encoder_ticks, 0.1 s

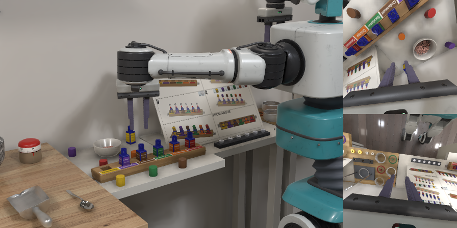R joints 116 39 -91 94 -69 104 -123, 450 -190 262, 0 0 -100, 0 100 0, 38. L joints 98 67 -101 101 90 -68 9, 517 337 78, 27 -13 -95, 42 91 -1, 34. Torso joints 378. Base. Camera -768 1040 554, 80 -52 -29, -55 -84 -2
3365,2496,1015,3119,1265,3231,651,38,3160,2814,898,3199,3070,1271,2150,34,378,0,0,2048

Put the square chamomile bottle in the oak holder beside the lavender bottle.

3365,2497,1015,3119,1266,3231,651,38,3123,2754,927,3064,3129,1312,1953,34,378,0,0,2048
